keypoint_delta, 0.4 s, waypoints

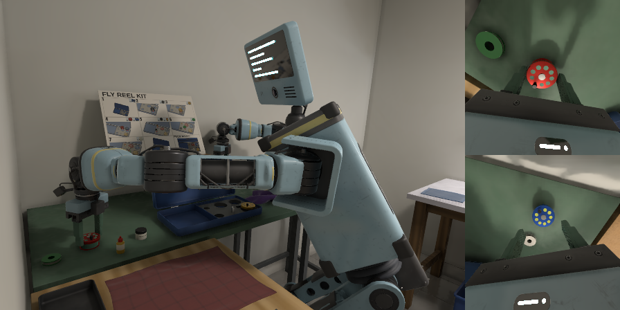R -43 333 1460, 1 100 0, 46 -1 89, 73. L -406 401 757, 0 100 -1, 30 1 95, 61. Base. Camera 432, 1 18 98, 100 -5 0

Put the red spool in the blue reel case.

L503490502498500492503500509 B500500500
